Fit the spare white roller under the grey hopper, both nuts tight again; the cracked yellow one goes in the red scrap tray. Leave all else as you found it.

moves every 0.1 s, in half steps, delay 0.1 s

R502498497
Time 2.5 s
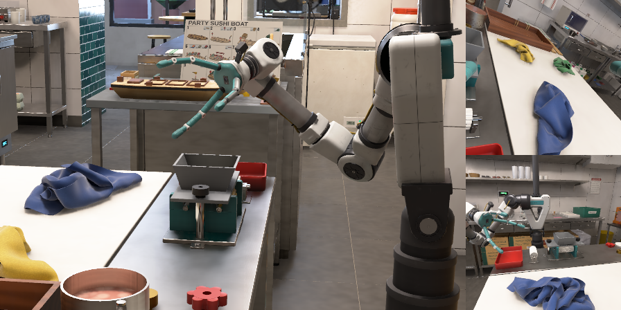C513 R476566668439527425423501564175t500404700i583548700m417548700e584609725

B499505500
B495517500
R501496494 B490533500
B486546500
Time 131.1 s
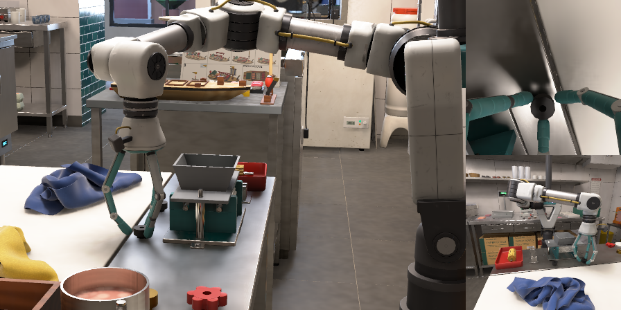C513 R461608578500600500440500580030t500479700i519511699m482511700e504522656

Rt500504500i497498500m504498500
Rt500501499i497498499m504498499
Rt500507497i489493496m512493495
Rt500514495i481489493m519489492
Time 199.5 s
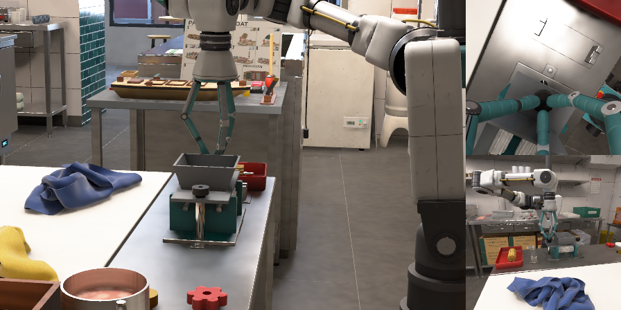C513 R492583617500600500600500496011t500488700i510505699m490506699e528511698

R502498497502344501500e495524504
R501498498500346500500
R501500498500346500500
R501500498500346500500e499524506
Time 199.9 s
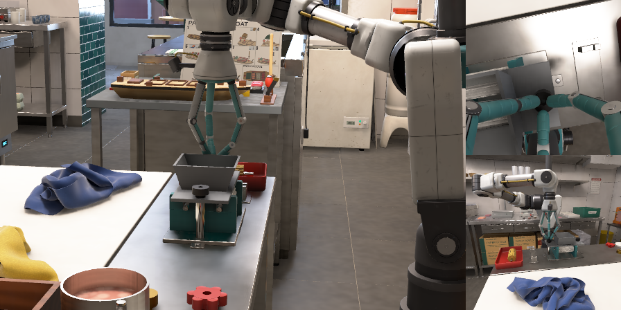C513 R492583617500600500565500576011t500488700i510505699m490506699e527515698

R502498497500346500500
R502498497502344501500
R502498497500344500500
R501500498500344500500
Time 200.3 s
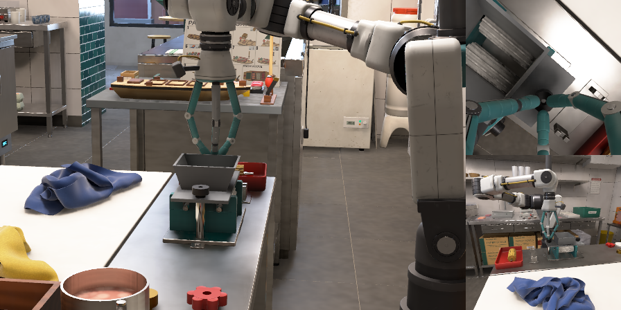C513 R493583617500600500482500598011t500488700i510505699m490506699e526519698

R501498498500346500500e500518504
R502498497500346500500
R502498497502346501500
R502498497502344501500
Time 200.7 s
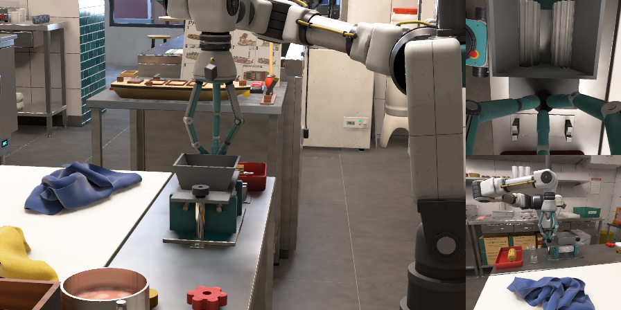C513 R492583617500600500412500547011t500488700i510505699m490506699e526522698

R501500498502344501500
R501498498500344500500e499518502
R501498498501354498500
R501498498500396500500
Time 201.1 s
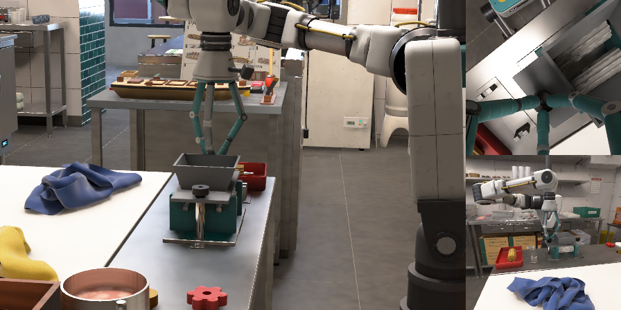C513 R492583617500600500408500460011t500488700i510505699m490506699e525526698

R502498497500444500500
hold
hold
hold
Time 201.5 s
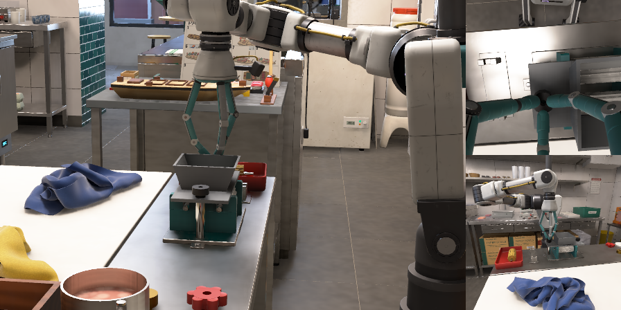C513 R492583617500600500436500424011t500488700i510505699m490506699e524527698

hold
R501510498
R501520498
R501522498
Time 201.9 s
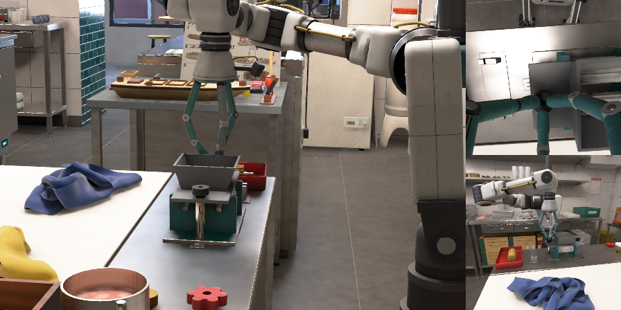C513 R492584617500600500436500423011t500488700i510505699m490506699e524527698

R501518498500508500500
R499518497500548500500
R499518497501598498500e504498505
R499518497501634498500
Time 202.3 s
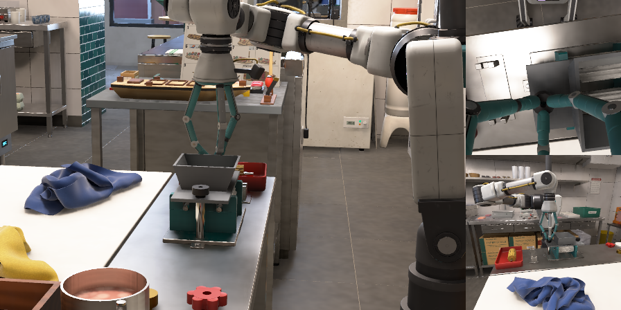C513 R492584617499600500426499433010t500489699i510505699m490506699e524527698

R501518498500650500500m500500501
R501518498500654500500i499501501
R501518498500656500500t500500501e509494509
R501518498500656500500
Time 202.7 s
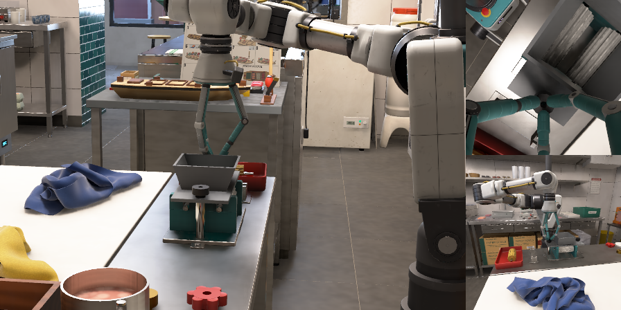C513 R492584617500600500401500510010t500489699i510506699m490506699e525525698

R501518498500658500500
R501518498500658500500
R501518498500656500500i499500501e506494506
R501518498500656500500t500499502m500499502e508490507
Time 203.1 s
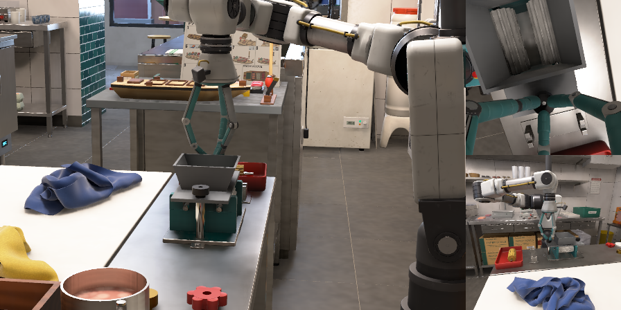C513 R492584617499600500446500584010t500489699i510506699m490506699e525523698

R501518498500656500500i499500502e508490507
R501518498501656498500e506492506
R501518498499656497500m499498501e508490507
R501518498499656497500
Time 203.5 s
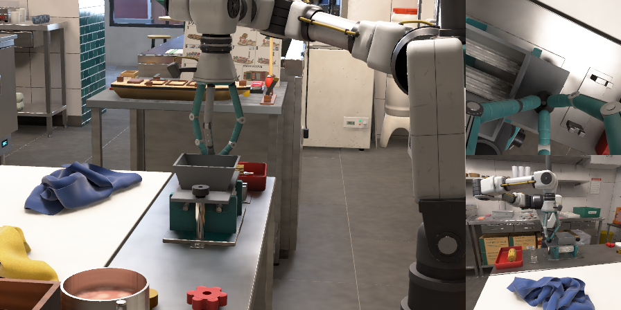C513 R492584617499600500532500595010t500489700i510506700m491506700e526519698

R501518498500656500500t500498500i498500500
R503518499501656498500
R502518497501656498500e507486504
R501518498501656498500
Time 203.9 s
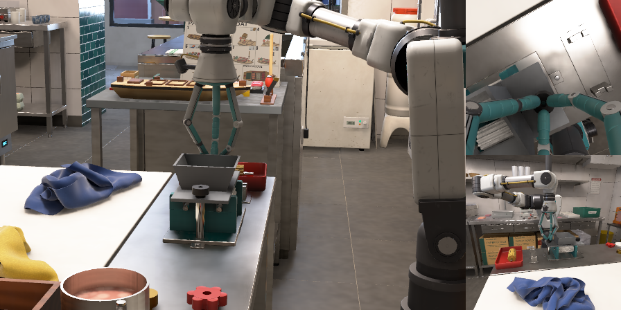C513 R492584617499600500594501534010t500489700i511505700m491506700e527516698

R502518497500656500500m498499501
R501518498500656500500
R501518498500658500500e506484501
R499518497500658500500e506480501
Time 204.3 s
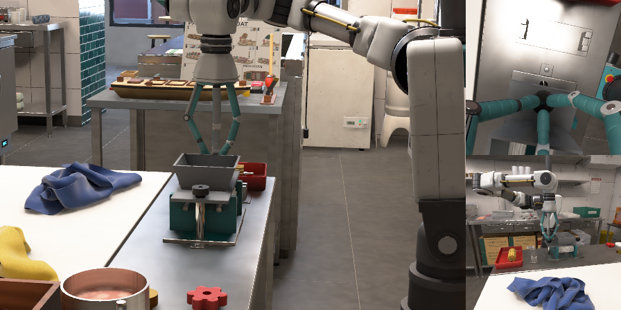C513 R492585617499600500586501448010t500488700i510505699m491505699e528513698

R499518497500656500500e507480499
R501518498500656500500i497502501e506482497
R501516498498648499500e507486499
R501516498498606499500e506492501
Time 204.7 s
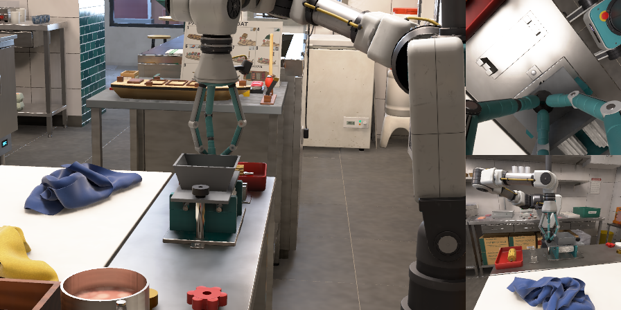C513 R492585617499600500513500401010t500488700i510505699m490505699e529508697

R500514500498558499500m498500501
R501504498500522500500
R501494498501500498500i498503500
R501492498501456498500m498501500
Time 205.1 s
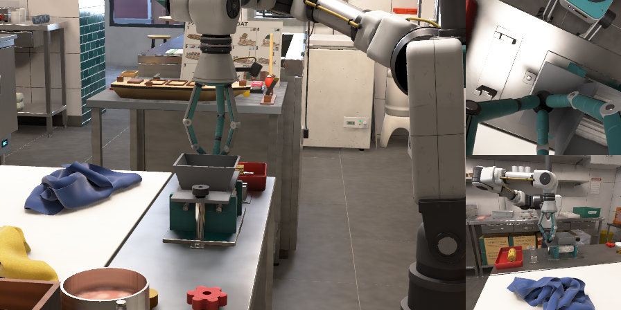C513 R492584617500600500477500403010t500488700i510505700m490505700e530505697

R501492498500410500500t500501500m498501500
R504494497500376500500i501499500m500501500
R503496499500362500500i502498500m502500500e498522508
R501498498502358501500
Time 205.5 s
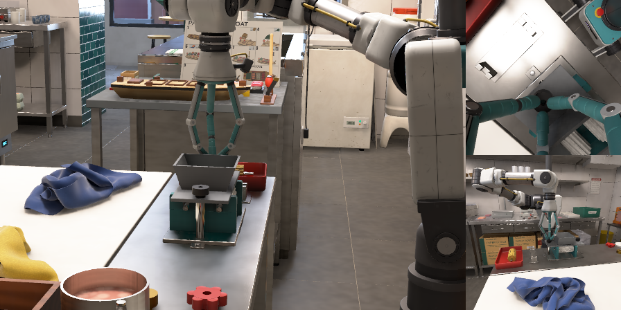C513 R492584617500600500527500404011t500489700i508507700m488506700e529508697

R499498497502358501500
R502498497500358500500
R502500497500358500500
R502500497500356500500
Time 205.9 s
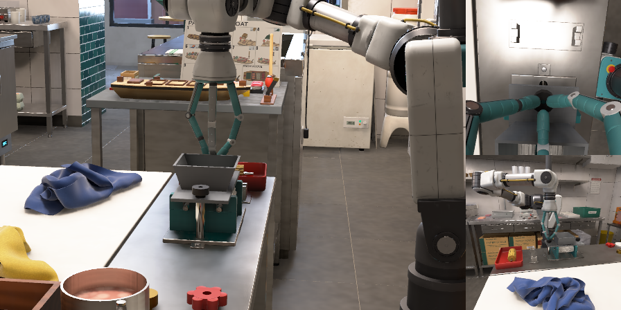C513 R492583617500600500589500454010t500489700i510506700m490505700e528511698

R502500497500356500500e497522505
R502498497500356500500
R501498498500358500500
R501498498500358500500
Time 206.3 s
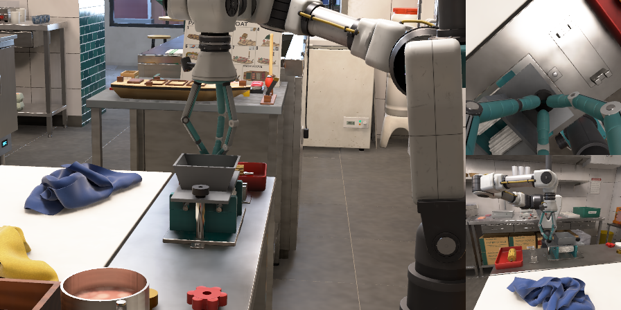C513 R492584617500600500594500535010t500489700i510506700m490505700e527515698

R501498498500358500500
R502500497500356500500e498520503
R502498497499356502500
R502500497499356502500
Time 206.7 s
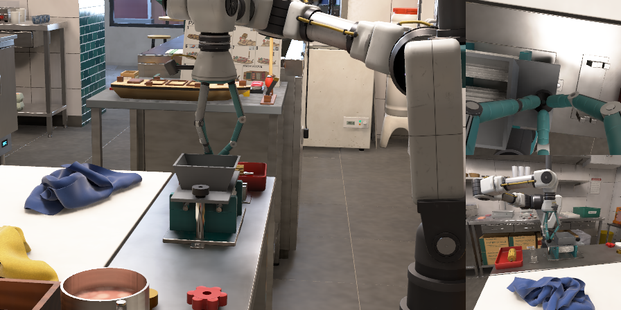C513 R492584617500600500538500592010t500489700i510506700m490505700e526519698

R501500498500358500500
R501498498502358501500
R502498497502358501500e497516501
R502498497500358500500
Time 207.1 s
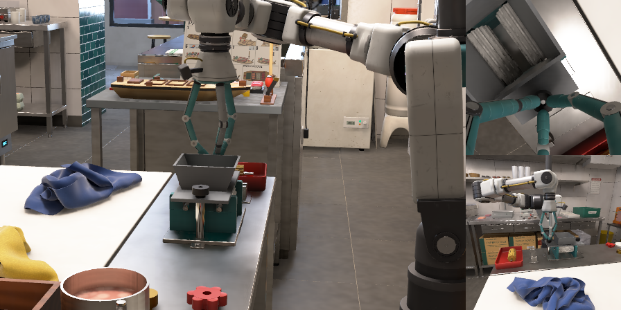C513 R492584617500600500458500591010t500489700i510506700m490505700e525522698

R501498498500364500500
R501498498500402500500
hold
hold
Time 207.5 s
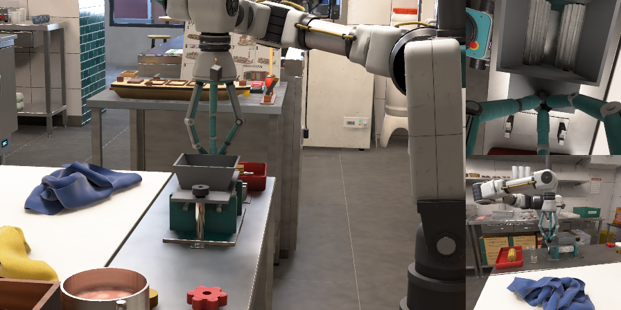C513 R492584617500600500409500542010t500489700i510506700m490505700e525525698

hold
hold
R501510498
R501518498
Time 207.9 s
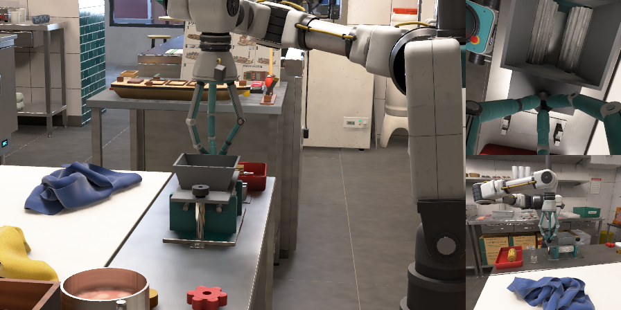C513 R492584617500600500408500539010t500489700i510506700m490505700e525525698

R501522498
R501518498500508500500
R501518498501546498500t500499500
R499518497501590498500e504498505
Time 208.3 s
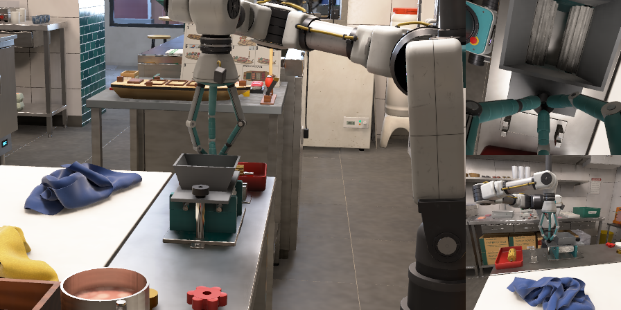C513 R492585617499600500409500541010t500489699i510506699m490506699e525526698

R499518497501626498500e506492506
R501518498500642500500m499500501
R501518498500646500500
R501518498500646500500
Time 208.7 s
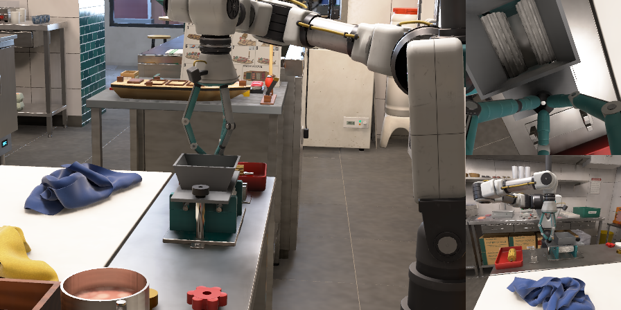C513 R492585617500600500455500589010t500489699i510505699m491506699e525524698

R501518498500646500500e506494506
R501516498500646500500e508490507
R501516498501648498500t500498501e505488503
R501516498501648498500e506492506
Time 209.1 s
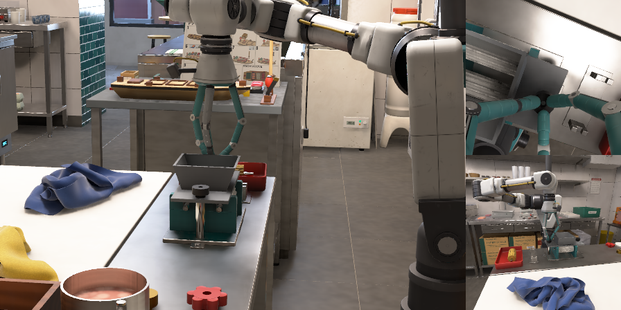C513 R492585617499600500536501593010t500489699i510505699m491506699e526521698

R501516498501648498500i499501502m498500502e506492506
R501516498500646500500e505492503
R501516498500646500500t500498502e507488504
R499518497500646500500
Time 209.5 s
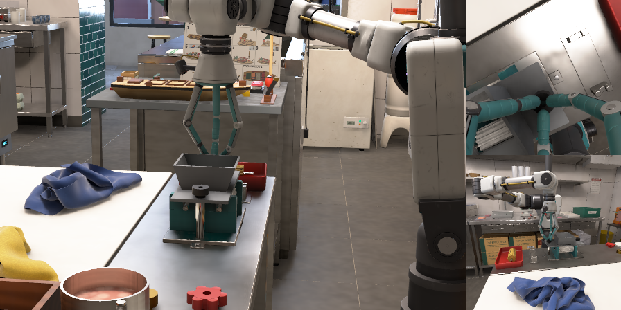C513 R492585617500600500594500535010t500489699i510505699m491505699e527518698

R499518497500648500500
R501518498501648498500i499502501
R501518498498648499500
R501518498498646499500m495499502e506488501
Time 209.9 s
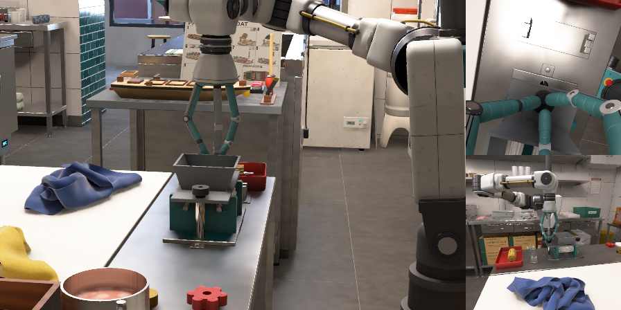C513 R492585617499600500588501453009t500490700i511503699m492507699e527515698

R503518499498646499500t500497501i497506502m494498502e508484502
R503518499501640498500t500496501
R503518499501602498500i498508501m494498501
hold
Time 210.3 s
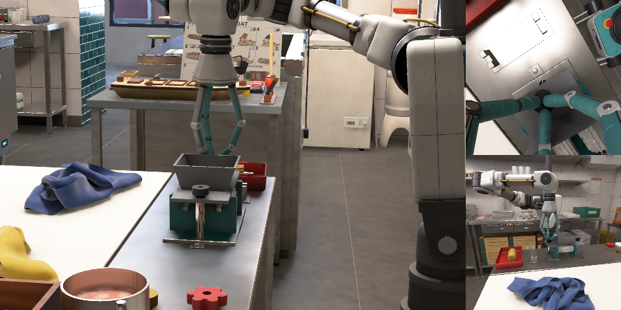C513 R492585617499600500527500404007t500489699i508502699m492507699e528511698

Rt500496501i501510501m493497501
Ri502508502m493497502
R503516499i503508502m492497502
Rt500495502
R503516499498520499500i504507503m492498503
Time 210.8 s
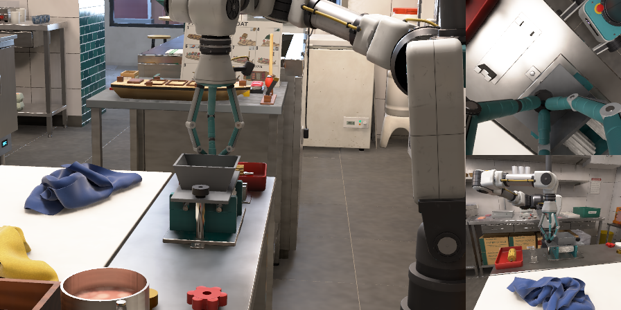C513 R492585617499600500512500401007t500489699i507506699m492506699e528510697

R503516499498554499500i505507503m491498503
R503516499501566498500i506506503
R503516499501550498500
Ri506506503
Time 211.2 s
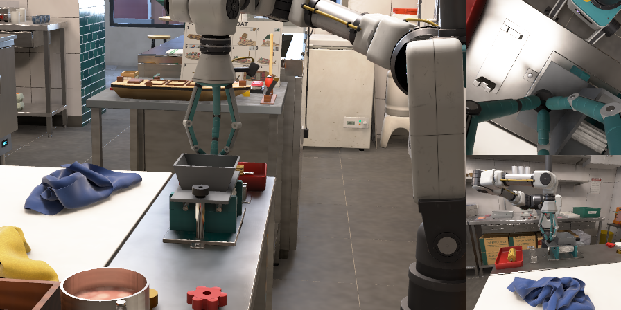C513 R492585617499600500487500401009t500489699i508506699m491505699e529509698

Rt500496502i506506503m491499503
hold
Ri506506503
R503514499i507506503
R504504500
R505488498
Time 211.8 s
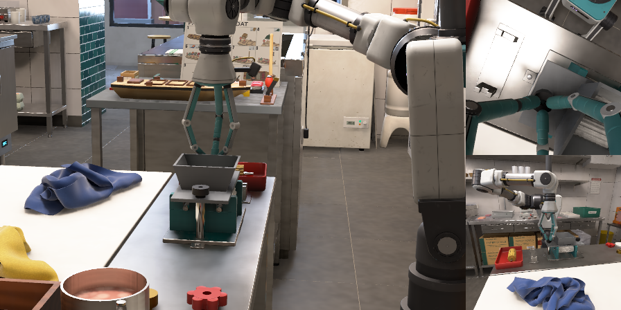C513 R492585617499600500481500402009t500489699i509506699m490505699e529509697

R507462495499496502500m492500502
R510434487497490505500t500497500i507503501m493502501
R521412470496472511500t500495499i505500499m498505499
R534406455496456520500t500491499i507501498m496508498
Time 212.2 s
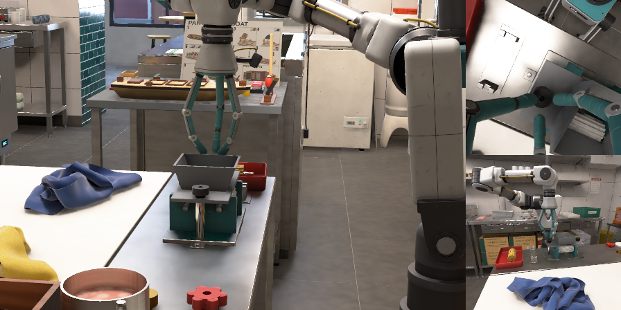C513 R493578616498600499484498401025t500484701i516512702m481505702e530507698

R545406440496440528500t500487499i509504498m493509498e523452496
R548408433496432532500t500485500i512507499m488509499
R550410430499426534500t500484500i514508500m486509500
R550412430501428535500t500483500i515508500m485509500
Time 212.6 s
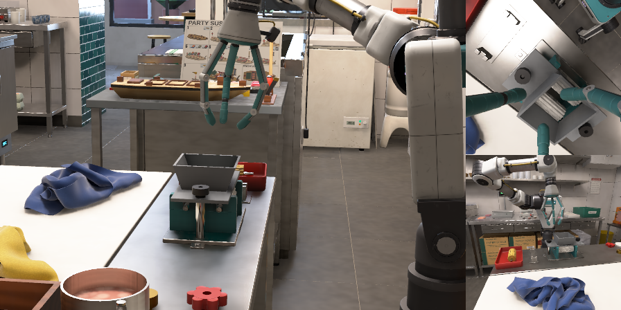C513 R499562606484598493518496402053t500467700i528517700m472516700e533499697

R546420434504434534500t500483500i515508500m485509500
R541432443504444530500t500483500i515509500m485508500
R530450457505458523500t500483500i515509500m485508500
R521464470505470516500t500483499i515509499m485508499
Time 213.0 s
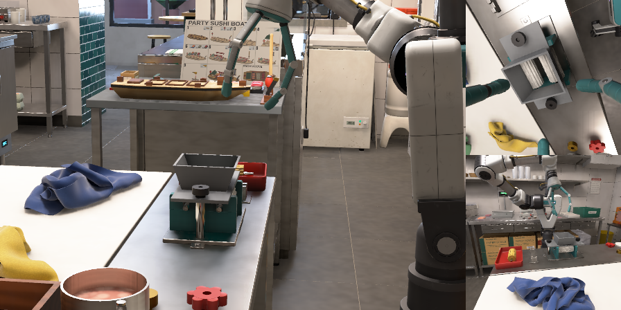C513 R505549596469594486553505415098t500444700i548528700m452528700e535492693

R512480482t500484499i515508499m485509499
Rt500484500i515508500m485509500
R503496495499498502500t500484500i515509500m485509500
Rt500483500i515509500m485508500
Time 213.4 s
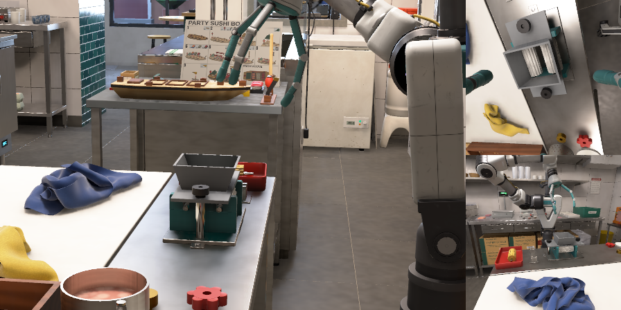C513 R507546593465592484561510421144t500422700i568539700m432539700e535489692

Rt500485500i513508500m487508500
hold
Ri503502500m497502500
hold
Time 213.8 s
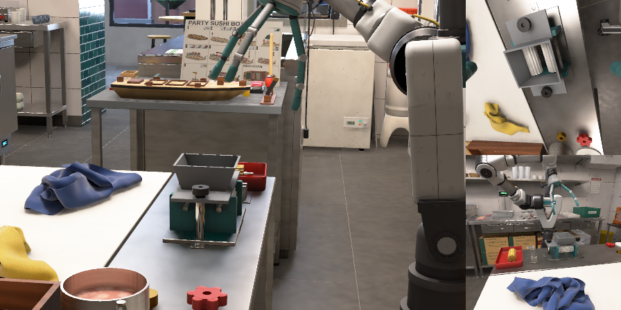C513 R507546593465592484561510421175t500404700i583548700m417548700e536489692

hold
hold
hold
hold
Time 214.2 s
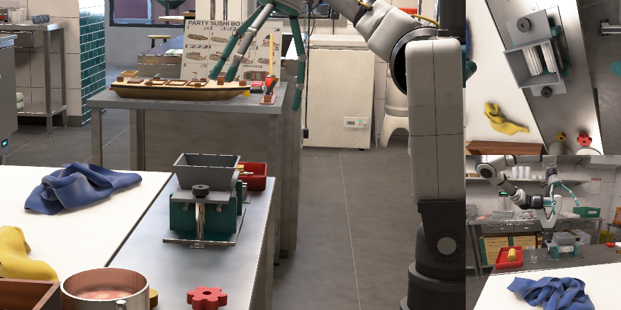C513 R507546593465592484561509421175t500404700i583548700m417548699e536489692

hold
hold
hold
hold
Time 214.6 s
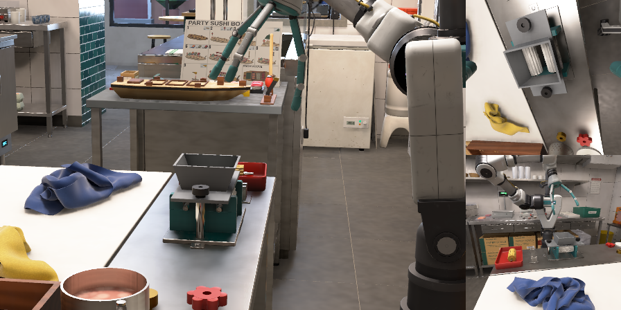C513 R507546593465592484561509421175t500404700i583548700m417548699e536489692

done
